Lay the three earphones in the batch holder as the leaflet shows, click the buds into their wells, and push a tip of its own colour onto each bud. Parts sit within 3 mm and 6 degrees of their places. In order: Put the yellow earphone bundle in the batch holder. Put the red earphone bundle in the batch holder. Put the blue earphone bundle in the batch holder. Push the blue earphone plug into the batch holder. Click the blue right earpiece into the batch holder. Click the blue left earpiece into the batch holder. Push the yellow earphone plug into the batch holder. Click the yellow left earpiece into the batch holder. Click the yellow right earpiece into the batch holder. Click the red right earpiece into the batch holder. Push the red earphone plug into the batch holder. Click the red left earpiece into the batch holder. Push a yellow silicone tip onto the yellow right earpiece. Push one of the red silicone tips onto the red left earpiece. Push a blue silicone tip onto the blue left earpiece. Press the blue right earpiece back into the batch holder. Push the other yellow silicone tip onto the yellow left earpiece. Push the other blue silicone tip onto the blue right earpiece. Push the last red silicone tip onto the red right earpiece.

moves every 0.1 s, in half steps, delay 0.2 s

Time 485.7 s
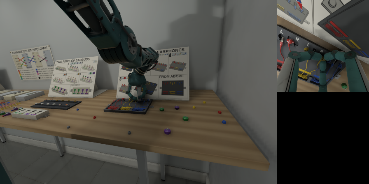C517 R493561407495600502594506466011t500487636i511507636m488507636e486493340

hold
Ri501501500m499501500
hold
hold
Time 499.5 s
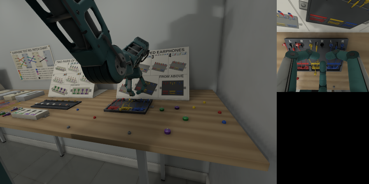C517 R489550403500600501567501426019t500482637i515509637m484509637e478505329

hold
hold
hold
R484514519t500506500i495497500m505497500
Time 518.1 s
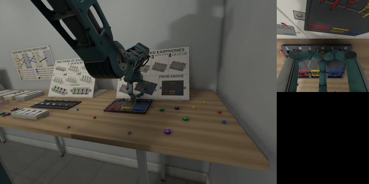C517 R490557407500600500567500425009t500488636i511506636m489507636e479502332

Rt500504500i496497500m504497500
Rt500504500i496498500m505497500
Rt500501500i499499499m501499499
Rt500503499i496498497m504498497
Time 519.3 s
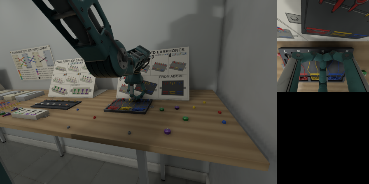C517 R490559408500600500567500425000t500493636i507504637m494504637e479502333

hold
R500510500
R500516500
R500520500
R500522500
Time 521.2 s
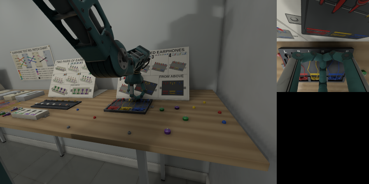C517 R490559408500600500567500425000t500493637i507504638m494504638e479502333

R500498500t500499500i501500500m499500500
Rt500498500i501501500m499501500
Rt500497500i502501500m498501500
R500498498t500497500i503502500m497502500
R500496498t500493500i506504500m493504499
R500492498i506503499
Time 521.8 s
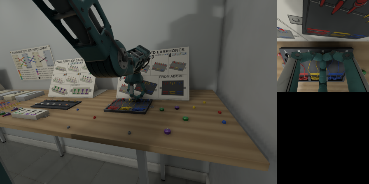C517 R490558408500600500566500425002t500491637i508505638m492504638e479502333

R500490498
hold
hold
R500500500
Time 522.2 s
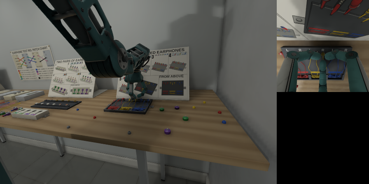C517 R490557408500600500567500425015t500484637i514508637m486508637e479502333

hold
R496498501t500498500i502501500m499501500
R480486501
R457476501
R435478502
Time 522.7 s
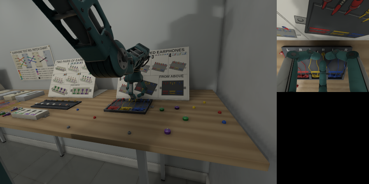C517 R489556408500600500566500425017t500483637i515508637m485508637e479502333

R422486503
R425490505
R435492502
R449494501
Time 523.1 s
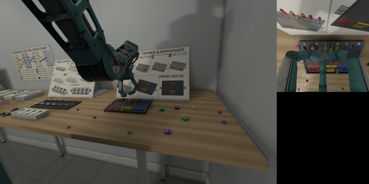C517 R476552409500600500567500425019t500482637i516509637m485509637e473504332

R463494501
R480496501
R492498502
hold
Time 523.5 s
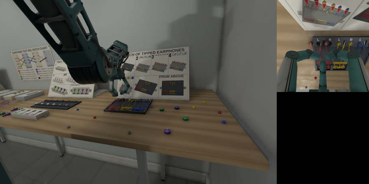C517 R466551409500600500566500425019t500482637i516509637m485509637e468505331

hold
hold
R510508508503470503500
R516514514506438507500
R521516519509422510500
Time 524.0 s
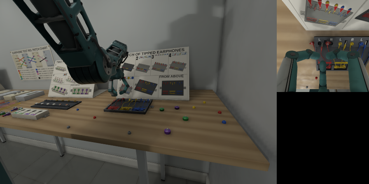C517 R466551409500600500566500425019t500482637i516509637m485509637e468505332

R519516518511418510500
R519514516512420507500
R514514515514428507500
R511520512510450506500
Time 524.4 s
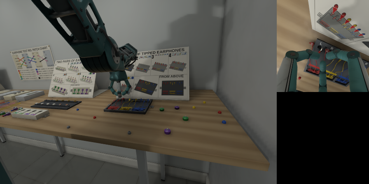C517 R469554413493600504594508467019t500482637i516509637m485509637e474497340

R506524507505470503500
R502522501502486500500
R500516500
R500510498
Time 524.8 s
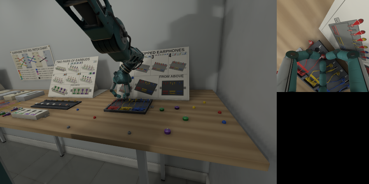C517 R471558415487599507599512505019t500482637i516509637m485509637e479484351

R500504500
hold
Rm499500500
Ri499500500
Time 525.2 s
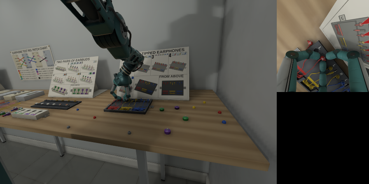C517 R471560415488599508599512507019t500482637i516509637m485509637e479482353

hold
R500502498
hold
hold
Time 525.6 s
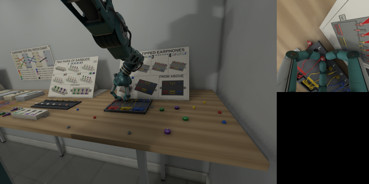C517 R471560415488599508599512507019t500482637i515509637m485509636e479482353

Rt500505500i495497500m504498501
hold
Rt500505500
Rt500502500m504498500
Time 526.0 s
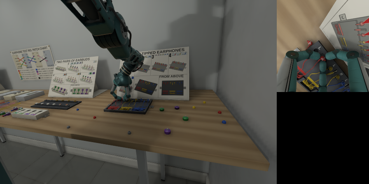C517 R471560415488599507599512507016t500483636i514508637m486508636e479482353

Rt500501499i497499498m502499499
Rt500502498i496498497m503498497
hold
Rt500501499i497498498m502499498
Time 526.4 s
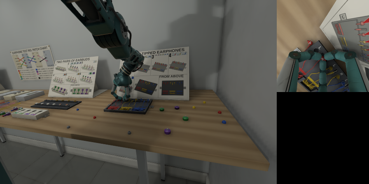C517 R471560415488599507599512507009t500487637i511507637m489506637e479482353

hold
Rm502499499
hold
R500494500500502500500
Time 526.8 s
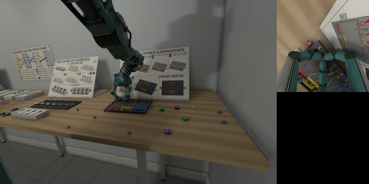C517 R471561415488599507599512507009t500487636i511506636m489506636e479482353

R500482500498504500500
R507480496499510502500
R516486492497518503500
R524496488494522501500
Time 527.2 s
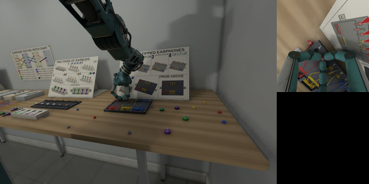C517 R471559415488599507599512506009t500487636i511506636m489506636e479483351

R524500488494520501500
R516508492496512501500
R507518496498506500500
R502520500
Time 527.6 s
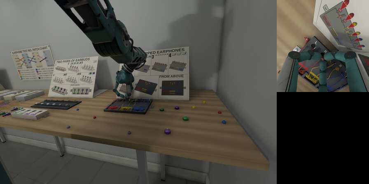C517 R475557413487599505599513492009t500487636i511506636m489506636e481489347

Rt500502499
Rm503498498
R500502500
Ri497498498
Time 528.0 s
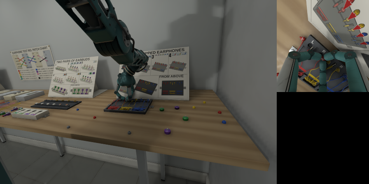C517 R476561412487599505598514489009t500487636i511506636m489506636e481488347

R500500500
hold
Rt500501499i498499499m501499499
Rt500500499i499500500m501500500
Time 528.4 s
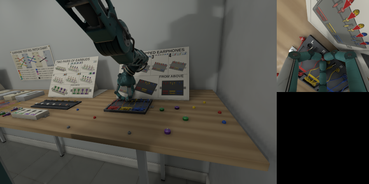C517 R476561412487599505598514489009t500487636i511506636m489506636e481488347

Rt500499500i501501500m499500500
Rt500498500i502501500m498501500
Rt500498500m498501500
Rt500498500i501501500m498501500
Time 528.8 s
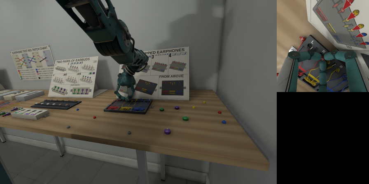C517 R476561412487599505598514489011t500486636i512507637m488507636e481488347

Rt500499500
hold
Rm499501500
hold
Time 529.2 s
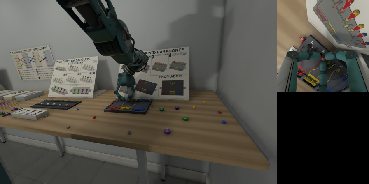C517 R476561412487599505599513489014t500484636i513507637m487508636e481488347

hold
hold
R500492500
R500484500
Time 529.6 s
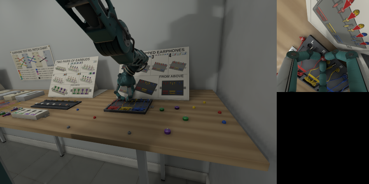C517 R476561412487599505599513489015t500484636i513508637m486508635e481488347

R500486500i501501500
Rm500500501
hold
hold
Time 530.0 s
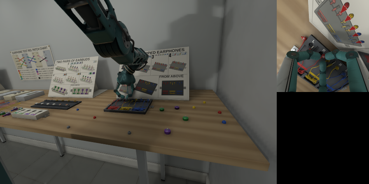C517 R476558412487599505599513489015t500484636i514508637m486508636e481489347

hold
hold
R501482496497508495500t500503500i497498500m503498500
R504466491493518487500t500501500i498499499m502499499
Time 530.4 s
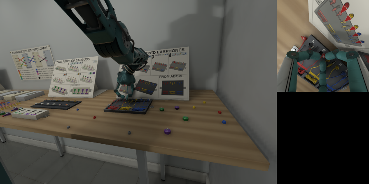C517 R476558412487599505598514489016t500484636i514508637m486508636e481489347

R504472483492524484500t500502499i496498498m504498498
R503486479494524483500t500503500i497498500m503499500
R502496485495516489500t500501499i498499499m502499499
Rt500501501i499500501m500500501
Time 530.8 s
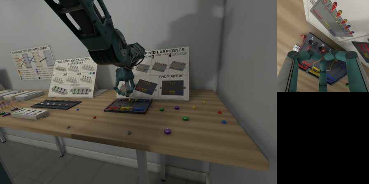C517 R477554410496600502597504476010t500486636i511507636m489506635e478494343

Rt500500501i499499500m501500500
Rt500502499i497498498m503498498
Rt500501500i499500500m501500500
Ri501500501m500500501
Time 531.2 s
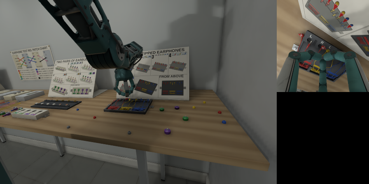C517 R477553409499600500596501472007t500488636i510506636m490506636e477497340

hold
hold
R496512516500504498500
R490522532500506498500
R490526527500504500500
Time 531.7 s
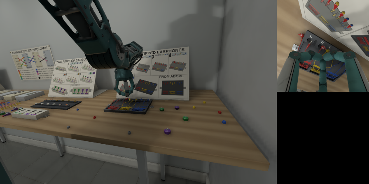C517 R477553409499600500596501472006t500488636i509505636m491505636e477496340

R495526512
R500520502
R500512500
R498510499
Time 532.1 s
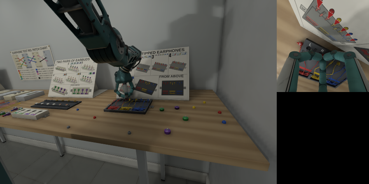C517 R476558413500600500595500469006t500488636i510506636m491505636e476492345

R494508500500500500500m500500501
R490508501
R488508501
R487508499
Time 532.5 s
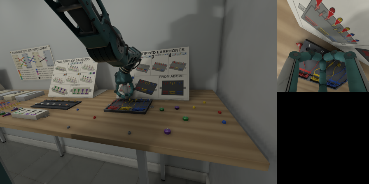C517 R476559414500600501595500469006t500488636i510506636m490506636e476492345

R489510499
R489512499i500500501m500500502
R489512499
R490512501i500500502
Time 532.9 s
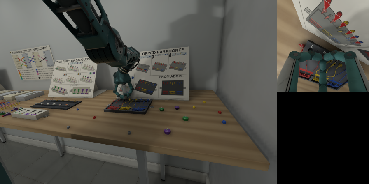C517 R474559414500600501595500469007t500488636i510506636m490506636e475493345

R492514500
R492514500
R492514500
R492514500m501499502
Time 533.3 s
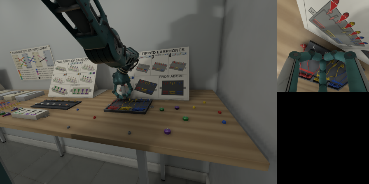C517 R473559414500600501595500469007t500488636i510506636m489506636e475493345

hold
Ri499499500
hold
hold
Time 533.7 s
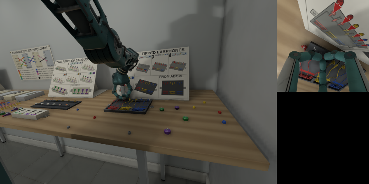C517 R472560414500600501595500469007t500488636i511506637m490506636e474493345

R499482494t500497500i501500499m497502502
R503460489
R514462482t500498500m497502500
R520482474i501501500m499501499
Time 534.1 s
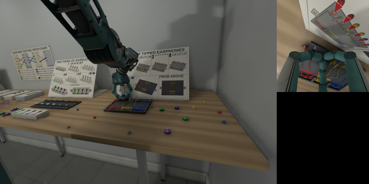C517 R472559414500600500595500469008t500488636i511506637m490506637e474493344

R515494480
hold
hold
hold
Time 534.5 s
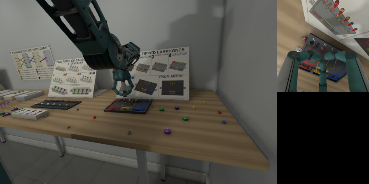C517 R475553410500600501595500469012t500486636i512507637m487507637e475497340

hold
hold
R512496515500516500500t500503500i497498499m503498499
R522496529500532500500t500505500i495497499m505497499
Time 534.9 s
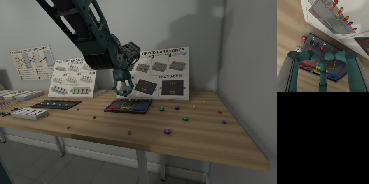C517 R475553410500600500595500469012t500486636i512507637m487507637e475497340

R519514526500536500500t500505500i495497500m505497500
R507536511500532500500t500505500i496498500m504498500
R500538500500520500500t500504500i496498500m504498500
R500528498502508500500i498499500m502499500
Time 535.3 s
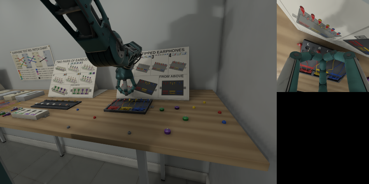C517 R478554414500600500588500453003t500490636i508505636m491505636e476495342

R498514499t500502498i496498497m504498497
R498508500t500503498i496497497
R496504501t500507494i489494491m511494491
R494502501t500512491i483490485m517490485
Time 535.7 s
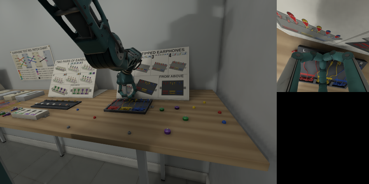C517 R478560414500600501584500445000t500492637i507504638m492504638e476496341

R494498500t500513490i482489483m518489483
R494496500t500512491m516491485
R494498500t500513489i481489482m518490482
R494498501
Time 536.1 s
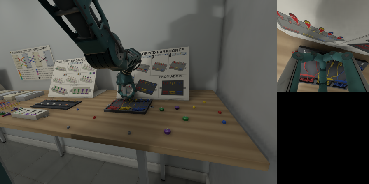C517 R478560414500600501584500445000t500494635i506504636m494503636e476496341

R494498501m518490483
R492498502
hold
R496500499
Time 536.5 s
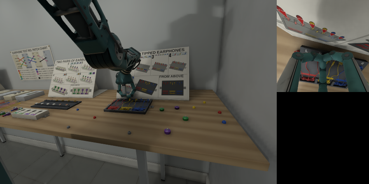C517 R477559415500600501584500445000t500494635i506504636m495503636e475496341

Rt500512491i483490484m516491485
Rt500508494i487492490m512493490
Rt500506496i490494493m509495493
hold
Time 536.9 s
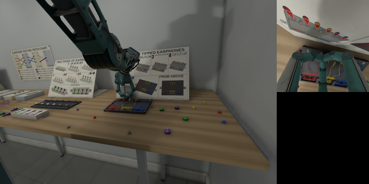C517 R476559415500600501584500445000t500494635i506504636m495503636e475496341

Ri490494492
hold
R500498500t500507495i489493491m510494492
R495492495m510494491
